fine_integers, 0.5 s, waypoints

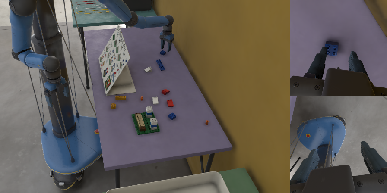R 229 -231 929, 0 0 -100, 0 -100 0, 94. L 257 728 814, 1 0 -100, 100 -3 1, 49. Base. Camera 1278 -907 1969, -45 62 -65, 79 61 4
22921,-23051,92903,31413,-2,-2,9400,25652,72821,81355,22531,21808,86,4950,0,0,0

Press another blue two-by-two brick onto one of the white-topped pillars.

22952,-23084,92886,31415,0,-3,9400,24355,72386,81163,22464,21997,33,4950,-1,-2,1
